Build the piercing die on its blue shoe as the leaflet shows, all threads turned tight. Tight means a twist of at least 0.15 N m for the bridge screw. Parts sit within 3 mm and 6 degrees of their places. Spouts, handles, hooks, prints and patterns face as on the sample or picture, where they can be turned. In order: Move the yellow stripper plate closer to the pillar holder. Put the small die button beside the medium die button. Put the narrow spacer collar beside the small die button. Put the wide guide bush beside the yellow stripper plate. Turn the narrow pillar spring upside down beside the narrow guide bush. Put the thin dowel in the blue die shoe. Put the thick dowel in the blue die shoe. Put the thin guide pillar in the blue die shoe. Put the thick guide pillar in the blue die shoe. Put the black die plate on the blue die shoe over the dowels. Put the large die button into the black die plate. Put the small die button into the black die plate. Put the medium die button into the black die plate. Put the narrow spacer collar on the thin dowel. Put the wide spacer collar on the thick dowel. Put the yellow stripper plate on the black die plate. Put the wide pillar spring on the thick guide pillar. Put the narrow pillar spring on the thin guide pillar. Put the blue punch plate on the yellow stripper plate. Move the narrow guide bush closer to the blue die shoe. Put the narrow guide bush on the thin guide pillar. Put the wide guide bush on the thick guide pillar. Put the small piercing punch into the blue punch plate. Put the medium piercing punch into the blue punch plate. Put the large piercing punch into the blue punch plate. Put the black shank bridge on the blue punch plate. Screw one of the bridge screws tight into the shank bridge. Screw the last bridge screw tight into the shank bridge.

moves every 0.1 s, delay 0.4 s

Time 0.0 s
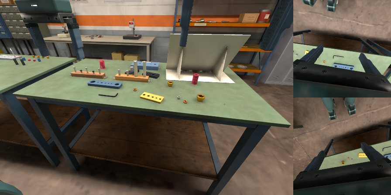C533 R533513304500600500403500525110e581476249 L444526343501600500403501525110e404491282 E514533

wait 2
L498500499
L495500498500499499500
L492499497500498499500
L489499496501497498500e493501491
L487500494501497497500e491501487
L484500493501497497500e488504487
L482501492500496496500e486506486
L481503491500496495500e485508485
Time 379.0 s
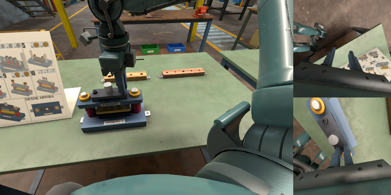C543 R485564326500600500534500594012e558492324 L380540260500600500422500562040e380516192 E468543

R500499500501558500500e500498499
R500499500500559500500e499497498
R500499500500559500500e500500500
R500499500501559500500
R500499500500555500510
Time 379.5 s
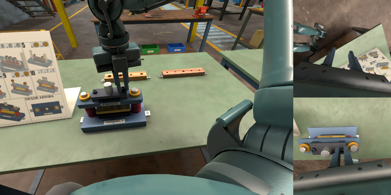C543 R485564326500600500599500511012e558491324 L380540260500600500422500562040e380516192 E468543

R500499500500534500505
R500499500500512500500
hold
R500500500500495500500
R500500500500474500500
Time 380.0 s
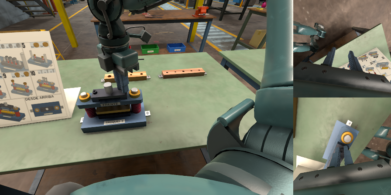C543 R485564326500600500559500420020e557488321 L380540260500600500422500562040e380516192 E468543

R500501500500453500500
R500501500500444500500
R500500500500441500500
R500500500500441500500
R501501501500441500500e502514509
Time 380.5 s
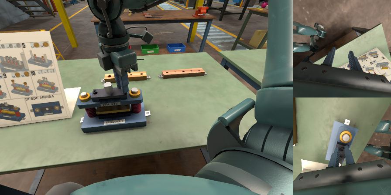C543 R485564326500600500576500435017e558491324 L380540260500600500422500562040e380516192 E468543

R501500501500441500500
R500500500500441500500
R500500500500442499500
R500500500500442499500e499510506
R500500500499441500500
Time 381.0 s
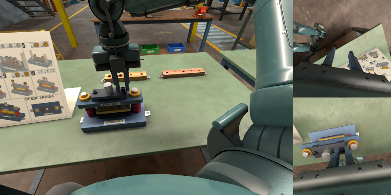C543 R485564326500600500587500549017e560500330 L380540260500600500422500562040e380516192 E468543

R500500500499441500500
R500501500499441500500e500511506
R500501500500441500500
R500500500500441500500
R500500500499441500500e499510504
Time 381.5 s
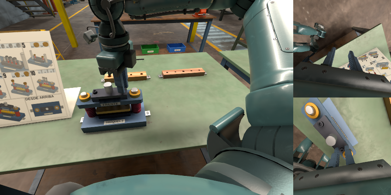C543 R485564326500600500505500600017e560507334 L380540260500600500422500562040e380516192 E468543

R500500500500441500500
R500500500500441500500
R500500500500442499500e498509504
R500500500500442499500
R500500500499441499500
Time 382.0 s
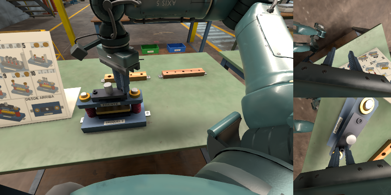C543 R485564326500600500412500548017e560513337 L380540260500600500422500562040e380516191 E468543

R500501500499441500500e499509503
R500501500499441500500
R500500500500445500500
R500500500500466500500
R500500500500488500500
